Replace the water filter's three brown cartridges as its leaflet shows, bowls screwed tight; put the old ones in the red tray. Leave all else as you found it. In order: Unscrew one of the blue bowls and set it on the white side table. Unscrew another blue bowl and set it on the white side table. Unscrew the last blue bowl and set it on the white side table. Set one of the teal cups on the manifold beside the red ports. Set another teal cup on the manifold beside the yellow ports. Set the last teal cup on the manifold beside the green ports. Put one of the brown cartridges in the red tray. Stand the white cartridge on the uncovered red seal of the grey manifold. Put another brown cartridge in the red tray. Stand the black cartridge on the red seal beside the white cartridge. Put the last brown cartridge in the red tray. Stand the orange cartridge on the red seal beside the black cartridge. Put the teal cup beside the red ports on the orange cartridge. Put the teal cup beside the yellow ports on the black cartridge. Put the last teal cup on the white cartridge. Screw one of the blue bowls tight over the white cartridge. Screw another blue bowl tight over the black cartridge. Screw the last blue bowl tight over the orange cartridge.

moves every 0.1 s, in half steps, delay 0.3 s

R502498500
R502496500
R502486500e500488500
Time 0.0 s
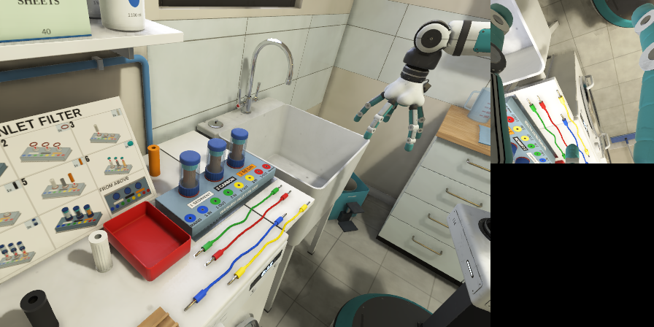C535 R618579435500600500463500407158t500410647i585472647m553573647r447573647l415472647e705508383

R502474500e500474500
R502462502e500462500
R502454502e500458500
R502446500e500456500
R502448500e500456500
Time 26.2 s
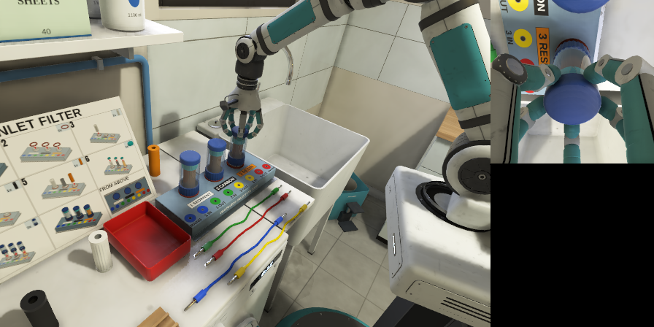C535 R514605452500600501489499599048t500469646i530490645m519526646r480526646l470489646e580487396

R502494500500394500500
R502494500500392502500
R502494500500392500500
R502494500500392500500
R502494500500392500500
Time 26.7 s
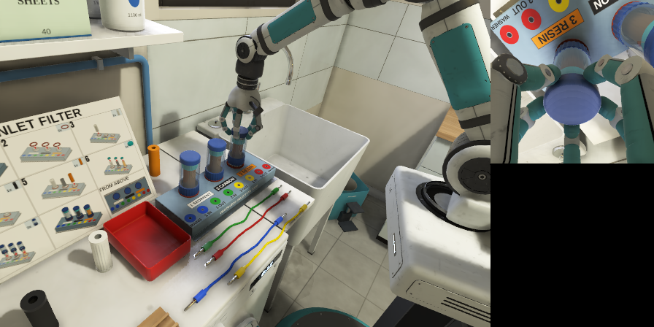C535 R514604452500600500411500545048t500469646i530490645m519526646r480526646l470489646e580487396

R502494500500394500500
R502494500500394500500
R502494500500392500500
R502494500500392500500m475469475
R502494500500392500500t500526486i466511479m476471477r523471478l535512478
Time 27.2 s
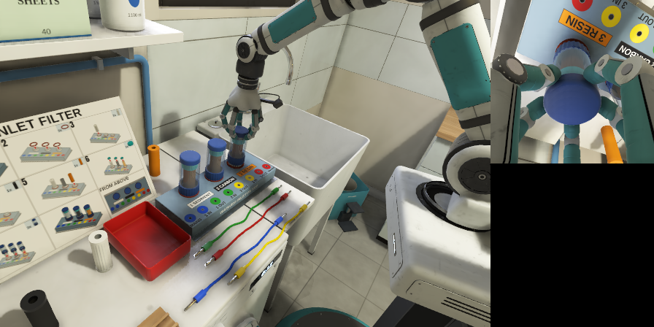C535 R514604452500600500413500450048t500469646i530490645m519526646r480526646l470489646e580487396

R502494500500392500500t500513495i482506492m487484492r512484492l518506492
R502494500500392500500t500499500i499500500m500499500r500499500l501500500
R502494498500394500500i500499500m501500500r500501500l499500500
R502496498500394500500i500499500
R502496498500412500500t500500499i500500499m500500499r500500499l500500499
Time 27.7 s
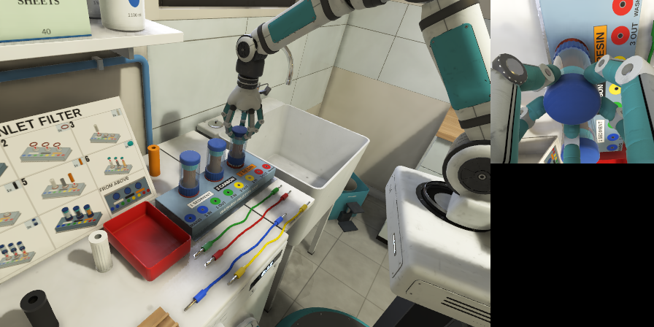C535 R514604452500600500485500401048t500469646i530490646m519526646r480526646l470489646e580487396

R502496498500454500500t500499499i500500499m501500499r500500499l500500499
R502496498500486500500t500496500i504498500m503504500r498504500l496499500
Rt500491500i509497500m506508500r495507500l492498500
Rm504506500r496506500l492499500
R502500500t500495500i505499500r498504500l495499500
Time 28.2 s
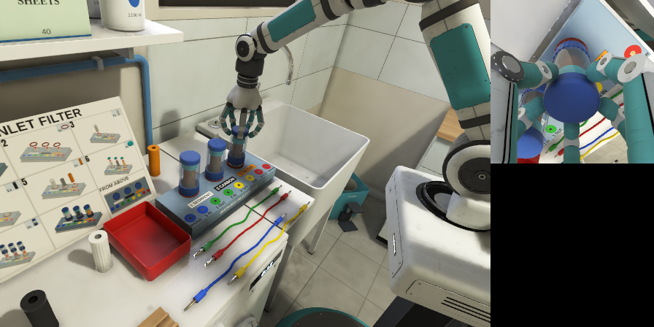C535 R514604452501600500560499420054t500465646i533489646m521528646r478528646l467488646e580487396

R502500500500520500500
R502500500500560500500
R502498498502592500500
R502498498502604500500
R502498498500606500500
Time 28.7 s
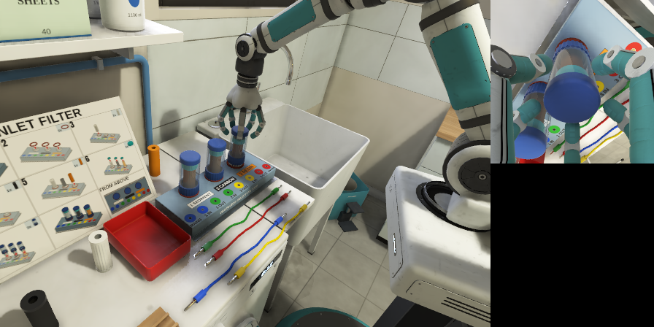C535 R514603452501600500551499414070t500457646i541487646m525534646r475535646l459487646e580487396

R502498500500606500500
R502498500500604500500
R502498500500604500500
R502498498500606500500
R502498498500606500500
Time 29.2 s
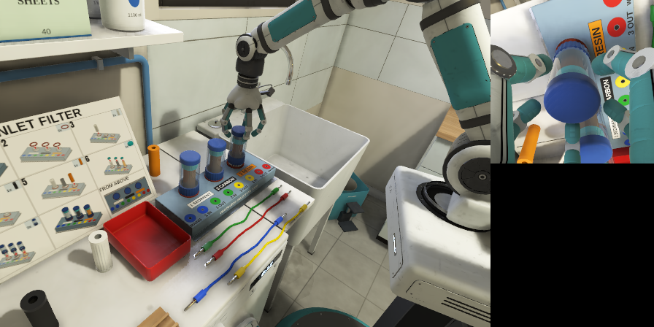C535 R514603452500600500468500405070t500457646i541487646m525534646r475535646l459486646e580487396

R502498500500604500500
R502498500500604500500
R502498500500606500500
R502498498500606500500
R502498498500604500500
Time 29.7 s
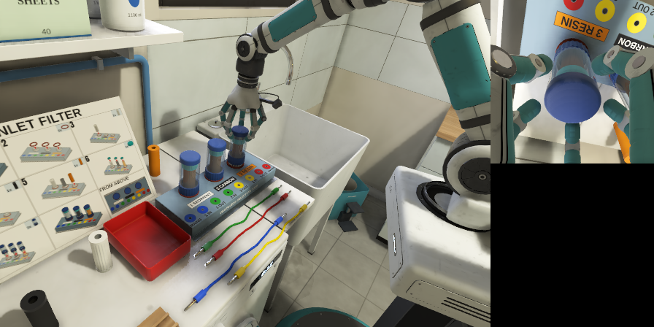C535 R514603452500600500402500482070t500457646i541487646m525534646r475535646l459486646e581487396

R502498498500604500500
R502498500500606500500
R502498500500606500500
R502498500500604500500
R502498500500604500500
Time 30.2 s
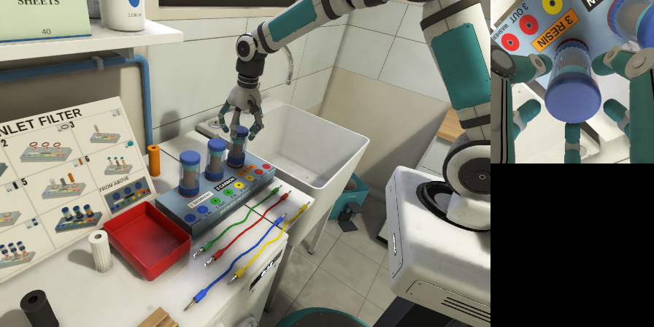C535 R514603452500600500430500572070t500457646i541487646m525534646r475535646l459486646e581487396

R502498498500604500500
R502500498500606500500
R502498498502606500500
R502498500502604500500
R502498500500604500500
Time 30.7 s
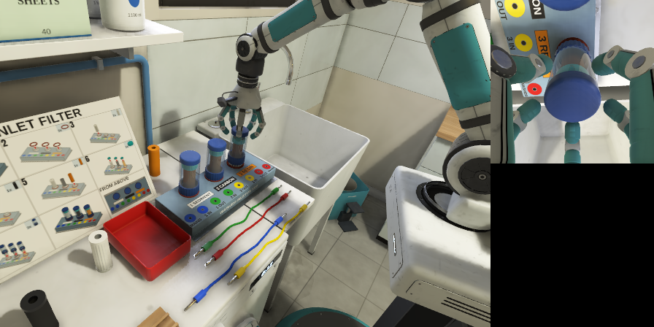C535 R514603452500600500520500598070t500457646i541487646m525534646r475535646l459486646e581487396

R502498500500606500500
R502498498500606500500
R500498498500604500500
R502498498500604500500t500502500i498500500m498498500r501498500l502501500
R502498500500604500500t500505500i495501500m496495500r503495500l505502500
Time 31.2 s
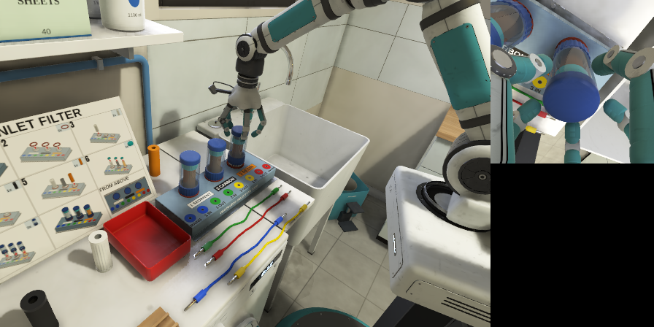C535 R514603452500600500592500538070t500457646i541487646m525534646r475535646l459486646e580487396

R502498500500566500500t500509501i492502501m495493501r505493501l509503501
R502498500500484500500t500510501i490503501m494491501r506491501l510503501
R502498498500418500500t500502499i497501499m497497499r502497499l504501499
R502498498500396500500t500512495i482506493m489485492r511485493l518506493
R502498498500392500500t500523489i469510483m481473482r520473482l531511482
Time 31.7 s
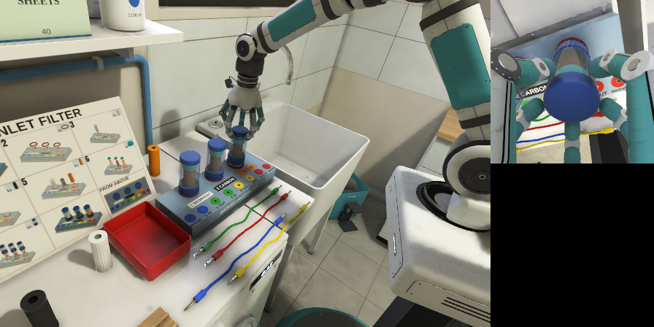C535 R514603452500600500594500465057t500463647i535488647m522530647r478530647l465488647e580487396

R502496500500392502500t500531483i460513473m475465472r525466473l540515473
R502496500500392502500r525467473
R502494500500392500500
R502494498500392500500m477465473
R502494498500394500500
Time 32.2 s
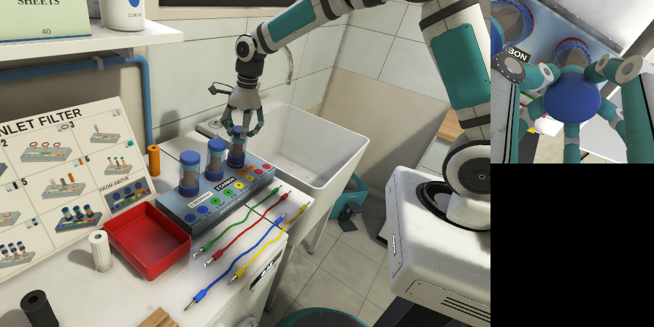C535 R514604452500600500582500557048t500468645i530490645m518526645r481525646l470489646e580487396

R502494500500394502500
R502494500500392500500
R502494500500392500500
R502494500498392500500
R502494500498392500500m478464473
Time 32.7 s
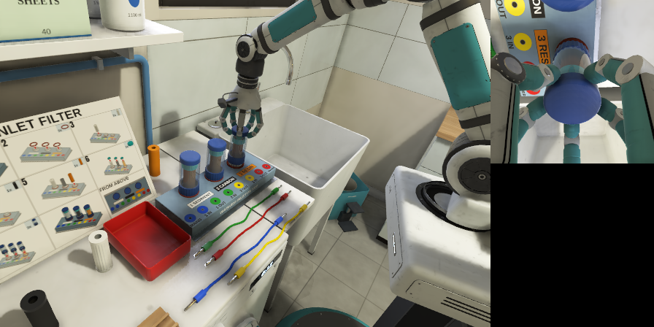C535 R514604452500600500498500600048t500468645i530490645m518526646r481525645l470489645e581486396

R502492498500392500500
R502492498500394500500
R502492498500394500500
R502492500500392500500
R502492500500392500500
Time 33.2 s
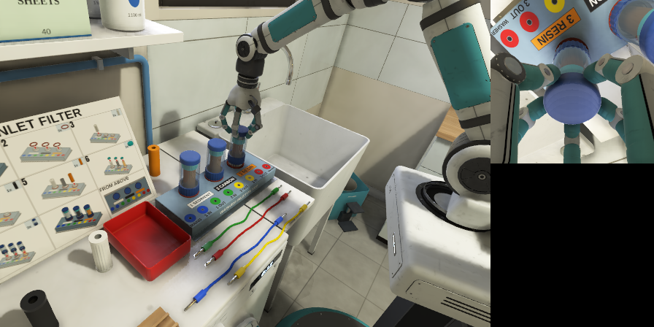C535 R514603452500600500415500552048t500468645i530490645m518526646r481526645l470490646e581486396

R502492498500392500500
R502490498500392500500
R502490500500392500500
R502490500500394500500
R502490500500394500500
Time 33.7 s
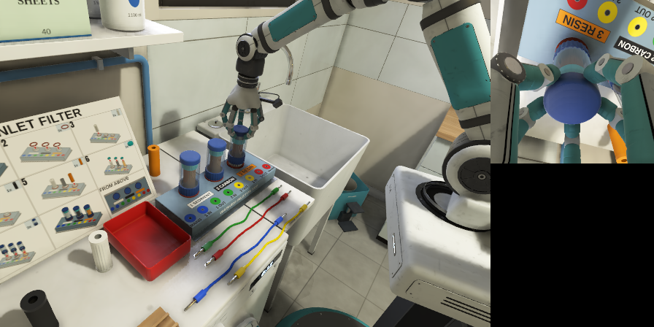C535 R514603452500600500410499457048t500468645i530490645m518526646r481526645l470490646e581486396

R504496499500392500500
R502500498500392500500
R502498498500392500500
R502498498500392500500
R502496498500400500500
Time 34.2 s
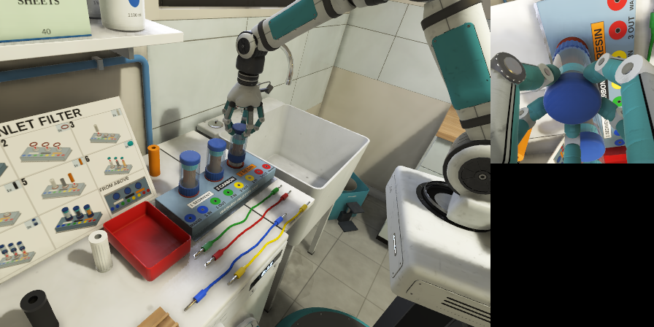C535 R514602452500600499486499401048t500468645i530489645m519526646r482526645l470490645e581486396

R502496498500438500500i461514474m478464472
hold
hold
R502498498500500502500
hold
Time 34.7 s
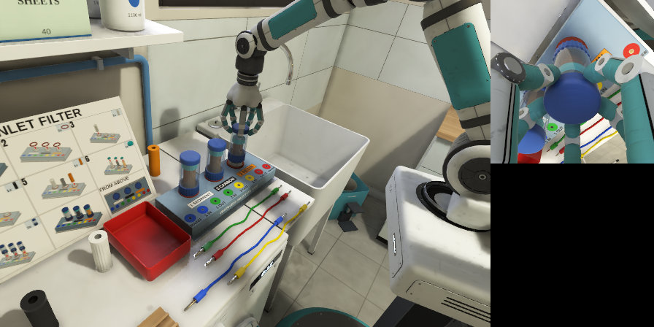C535 R514602452501600500560499420048t500468645i530489645m519526646r482526645l470490645e581486396

hold
R502478500
R502456500500502500500
R502426500500516500500
R502406500500532500500i462515474l538513474
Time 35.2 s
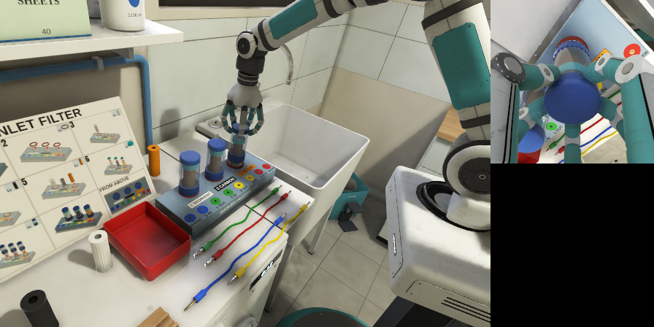C535 R514602452500600499560500420048t500468645i530489645m519526646r482526645l470490645e581486396

R502396502500538500500
R499404506500540498500
R487436524500540498500
R477476542500538500500
R468520561500538500500
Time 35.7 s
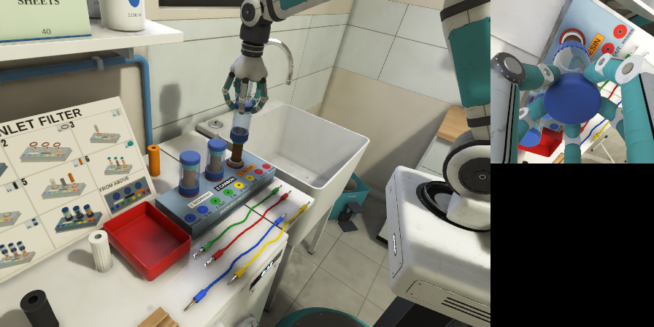C535 R514580452500600500540500408048t500468645i531489645m519526646r482526645l470490645e587481391

R461546572500540500500
R461564574500540500500
R464570570500538502500
R464574566502538502500
R465576564502540500500
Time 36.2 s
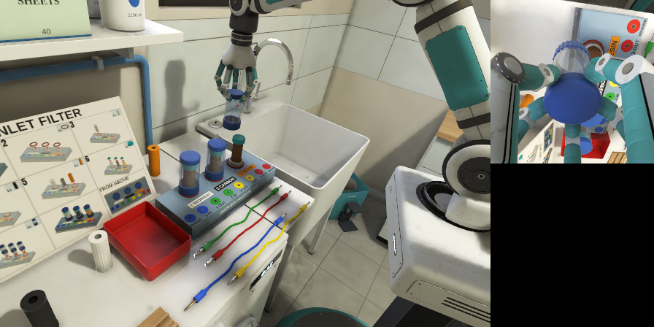C535 R506581467501600500504500400048t500468645i531489645m519526646r482526645l470490645e580489399

R465578564502540500500
R465578562502538502500
R471578555502538502500
R477576544502536500500i462516473l538512474
R487562526502524500500
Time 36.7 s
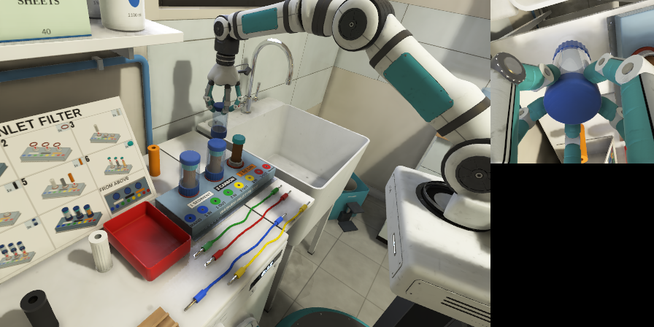C535 R496602485501600499468500405048t500468645i531489645m519526646r482526645l470490645e568513414

R494542509t500522489i469513482m482471481r519473482l530510482
R498516502t500508497i488505496m494489496r507490496l511504496
R500502498t500499500i500499500m500499500r501500500l500501500
Rm501500500r500501500l499500500
Ri500500499
